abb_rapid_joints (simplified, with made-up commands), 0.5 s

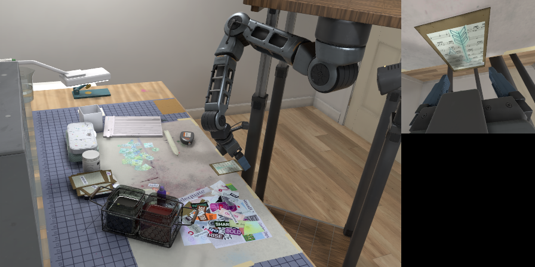R joints 121 98 -141 124 94 -69 37, 264 -258 28, -41 41 -82, -70 -72 -1, 94. Torso joints 332. Camera 1564 50 850, -82 -30 -48, -38 92 8
MoveAbsJ [121.3,98.3,-141.2,124.3,93.6,-69.0,37.1], v10, fine, tool0;
g_MoveTo 94.0;
Set_torso [332.2];

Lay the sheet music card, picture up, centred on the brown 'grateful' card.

MoveAbsJ [120.7,99.4,-143.0,125.0,92.0,-65.5,37.5], v20, fine, tool0;
g_MoveTo 91.0;
